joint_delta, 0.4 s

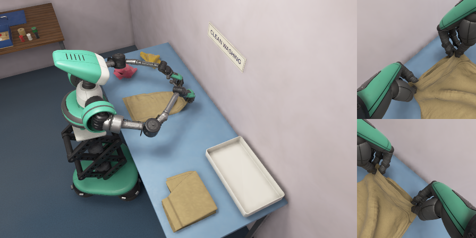R joints 82 29 -68 74 -123 60 -146, 684 -85 884, 0 13 -99, 98 21 2, 0, tips 14 41 124, 22 53 126, 4 53 125, -13 47 122, -27 49 110. L joints 84 26 -73 72 57 -60 38, 681 55 882, -1 -12 -99, -98 20 -2, 0, tips 5 -50 119, 18 -53 125, 2 -60 128, -13 -48 122, -27 -50 109. Torso joints 203. Base. Camera 20 -1277 2320, 29 57 -77, 90 -43 2

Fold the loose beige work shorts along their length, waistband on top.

R509499496505493516509500t505534482i497479490m501490495r500501500l500500500 L493499507487510513490500t514478489i502518492m502516492r500500500l500499500 B500500500
